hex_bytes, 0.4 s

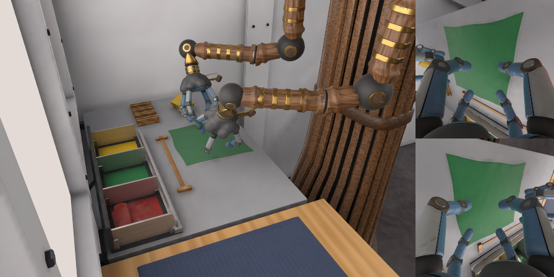R -42 726 1305, 17 85 -51, -48 -38 -79, 88, tips 0 -53 179, 55 0 178, 0 54 179, -55 0 179. L 17 726 1135, -17 85 50, 86 37 -34, 89, tips 0 54 179, 55 0 179, 0 -55 179, -54 0 179. Base. Camera 794, -1 54 84, 100 2 0

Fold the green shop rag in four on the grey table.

74E75595A80880A7EFA048008267FE7D28007FE8007DB7FE8238007FE75589F95881C7FE7EF9838008297FE8198007FF8007E77FF7E7800800800800800
